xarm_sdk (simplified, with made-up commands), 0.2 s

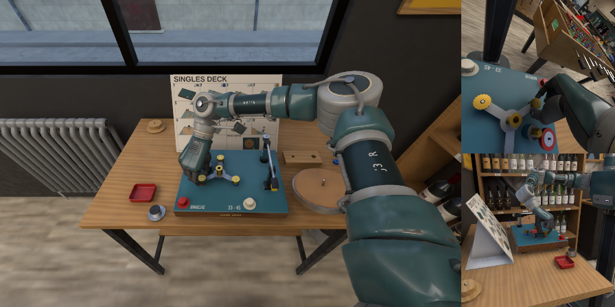R 492 -26 880, 0 -1 -100, -74 68 0, 11, tips 15 28 124, 15 64 124, 6 44 73, -10 41 65, -22 39 59. Base. Camera 133 -24 1346, 68 -18 -71, -26 -97 0
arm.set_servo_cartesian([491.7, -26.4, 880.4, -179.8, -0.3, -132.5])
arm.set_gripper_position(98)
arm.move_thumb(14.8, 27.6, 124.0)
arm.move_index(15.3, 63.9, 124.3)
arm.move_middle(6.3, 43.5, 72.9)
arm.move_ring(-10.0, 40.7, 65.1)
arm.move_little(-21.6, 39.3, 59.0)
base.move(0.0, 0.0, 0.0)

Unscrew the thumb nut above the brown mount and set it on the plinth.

arm.set_servo_cartesian([491.4, -26.2, 880.5, -179.8, -0.3, -130.5])
arm.set_gripper_position(0)
arm.move_thumb(16.8, 42.1, 120.0)
arm.move_index(17.1, 53.2, 121.7)
arm.move_middle(6.3, 43.5, 69.9)
arm.move_ring(-10.0, 40.7, 62.7)
arm.move_little(-20.5, 39.2, 56.5)
